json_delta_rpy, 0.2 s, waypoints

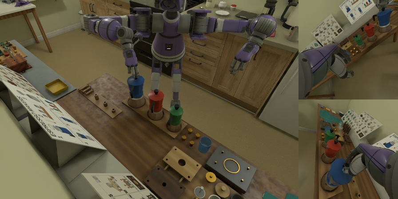R 451 -182 233, 4 8 -100, 96 29 6, 15, tips 19 31 124, 24 62 125, 5 60 125, -10 43 57. L 459 340 304, 0 0 -100, -77 64 0, 34, tips 15 -22 124, 24 -71 125, 6 -72 126, -10 -40 66. Base. Camera 1257 -23 832, -71 -7 -70, -10 100 0

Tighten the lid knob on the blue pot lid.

{"right": {"position": {"x": 0.0, "y": 0.0, "z": -2.0}, "rotation": {"roll": -0.2, "pitch": 0.1, "yaw": -0.1}, "grip": 0.01, "thumb": {"thumb_x": 1.6, "thumb_y": 23.9, "thumb_z": -9.0}, "index": {"index_x": -1.9, "index_y": -14.2, "index_z": -4.9}, "middle": {"middle_x": 0.2, "middle_y": -9.6, "middle_z": -4.7}, "ring": {"ring_x": 0.0, "ring_y": 0.1, "ring_z": 0.2}}, "left": {"position": {"x": 0.5, "y": 1.0, "z": 0.1}, "thumb": {"thumb_x": 0.3, "thumb_y": 0.8, "thumb_z": 0.0}, "index": {"index_x": 0.0, "index_y": 0.4, "index_z": 0.0}, "ring": {"ring_x": 0.0, "ring_y": 0.3, "ring_z": -0.8}}, "base": {"forward": 0.3, "left": -0.2, "turn_left": 0.0}}
